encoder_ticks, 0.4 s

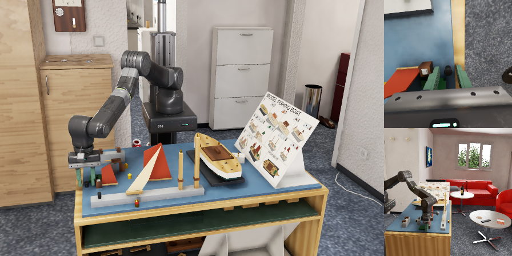R joints 31 77 34 0 70 -31, 649 -435 31, -1 0 -100, 0 -100 0, 36. Torso joints 480. Base. Camera 1912 -375 713, -90 24 -35, 25 97 3
2404,2921,2430,2045,2841,1690,36,480,0,0,2048

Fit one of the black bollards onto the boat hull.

2404,2917,2430,2045,2845,1691,0,481,0,0,2048
